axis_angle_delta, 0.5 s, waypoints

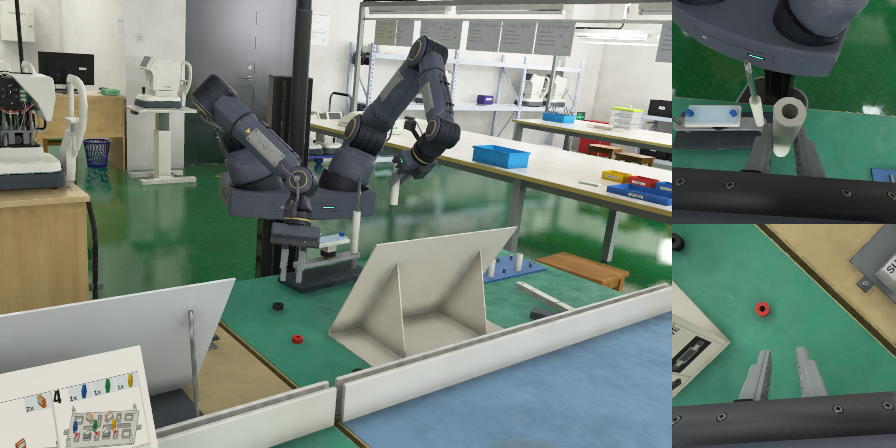R 618 -153 874, 33 -14 -93, -38 -92 1, 26. L 361 196 1049, -67 -22 -71, -32 95 1, 21. Base. Camera 1974 -493 1389, -92 30 -26, 29 95 7

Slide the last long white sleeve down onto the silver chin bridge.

right position: 0.0 0.0 0.0
left position: 1.1 -17.8 7.0; rotation: -0.01 0.00 1.00 18.1; gripper: 0.0
base: 0.0 0.0 0.0
